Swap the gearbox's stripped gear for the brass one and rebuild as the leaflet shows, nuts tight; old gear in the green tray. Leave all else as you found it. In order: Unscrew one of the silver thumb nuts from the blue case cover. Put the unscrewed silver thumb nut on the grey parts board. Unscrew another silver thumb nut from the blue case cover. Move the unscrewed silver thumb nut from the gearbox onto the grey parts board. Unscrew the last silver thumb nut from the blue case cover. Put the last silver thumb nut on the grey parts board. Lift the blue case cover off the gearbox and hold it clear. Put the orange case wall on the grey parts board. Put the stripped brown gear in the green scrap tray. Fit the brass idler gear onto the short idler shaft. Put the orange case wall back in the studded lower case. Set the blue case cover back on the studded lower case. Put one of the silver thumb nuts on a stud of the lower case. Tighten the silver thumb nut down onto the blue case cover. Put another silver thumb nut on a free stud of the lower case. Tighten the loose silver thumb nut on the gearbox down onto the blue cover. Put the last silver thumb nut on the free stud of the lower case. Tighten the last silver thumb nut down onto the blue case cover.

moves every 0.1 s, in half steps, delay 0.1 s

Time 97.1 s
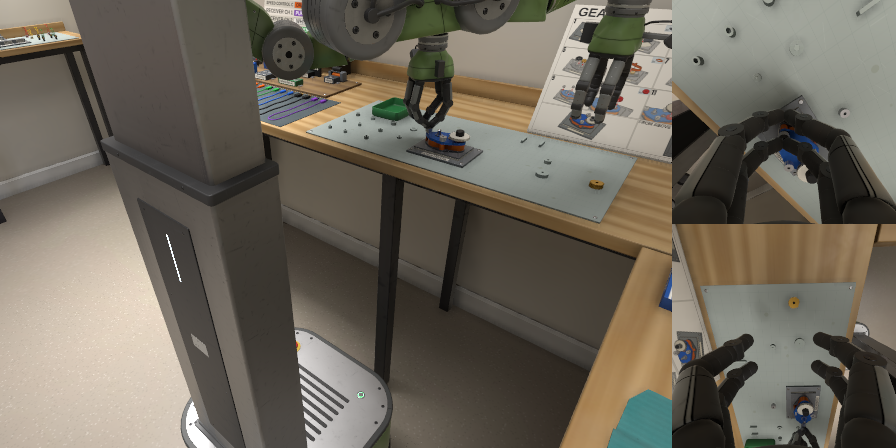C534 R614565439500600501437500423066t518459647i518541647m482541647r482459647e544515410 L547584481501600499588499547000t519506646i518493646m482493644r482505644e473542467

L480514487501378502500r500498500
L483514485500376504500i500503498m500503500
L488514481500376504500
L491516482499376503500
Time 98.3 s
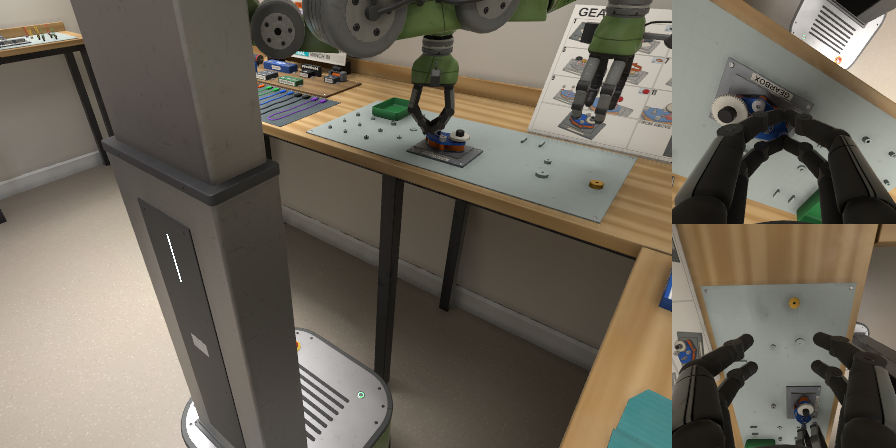C534 R615565439500600501437500423066t518459647i518541647m482541647r482459647e544515410 L549584472501600501400501504000t519506646i518493646m482493644r482506644e472532464

L488482500498544501500
L482488504500592500500
L478498507500614500500
L482498509500620500500m500503499r500497499
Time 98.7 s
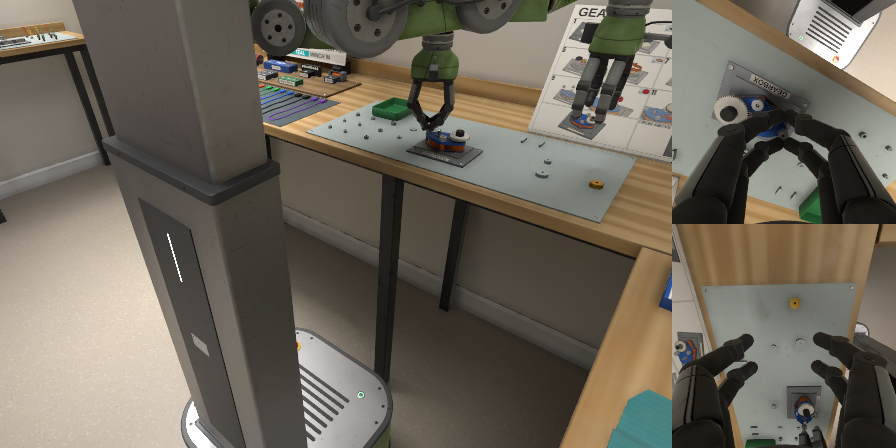C534 R615565440500600500437500423066t518459647i518541647m482541647r482459647e544515410 L547582473500600500410500543000t519506646i518493646m482493645r482507645e470533464

L486500511500620500500
Re503500501 L489500516500620500500e501524506
L493498519500620500500e506522506
Re503504501 L497498518500620500500e509520506
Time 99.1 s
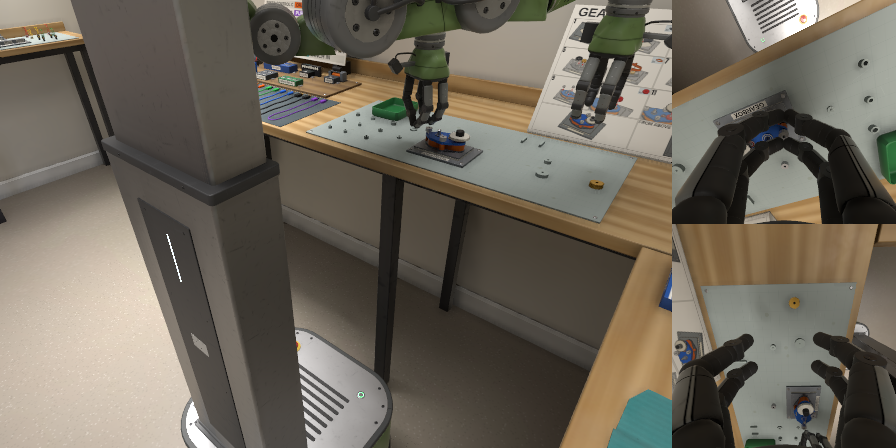C534 R615565439500600501437500423066t518459647i518541647m482541647r482459647e544515410 L544582475500600500467500594000t519506646i518493646m482493645r482507645e469537465

Re501500502 L501500516501618502500e513518506
L503498517500620500500m500503499
L507498515500620500500r500497499
L510498512502620499500
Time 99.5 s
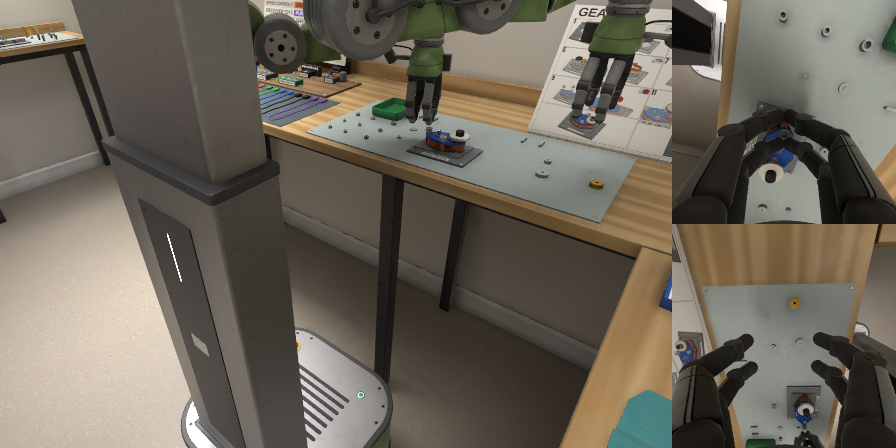C534 R615565439500600501437500423066t518459647i518541647m482541647r482459647e544515410 L545582479500600499561501579000t519506646i518493646m482493645r482507645e473541467

L514500508502620499500
L515500505500620500500
L514498500500620500500
L513500499502612499500
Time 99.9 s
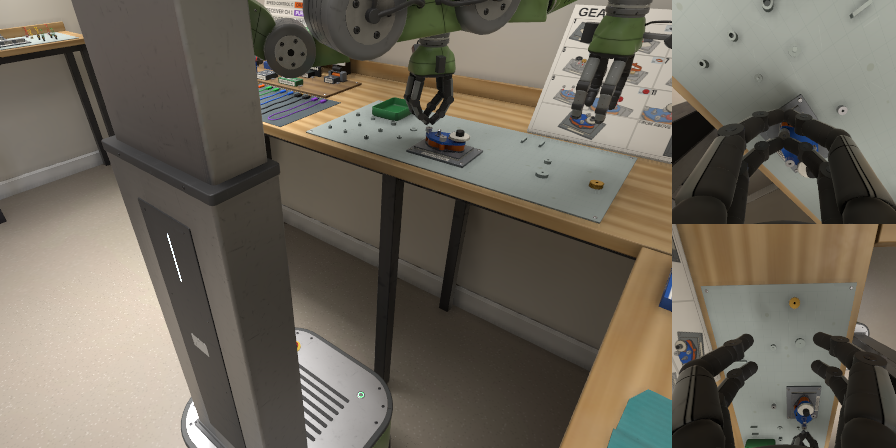C534 R615565440500600500437500423066t518459647i518541647m482541647r482459647e544515410 L549582481500600500600500502000t519506646i518493646m482493645r482507645e477543467

L508516497501570497500m500504499
L499528498499516498500r500496499
L489522502500454500500
L482516504500406500500
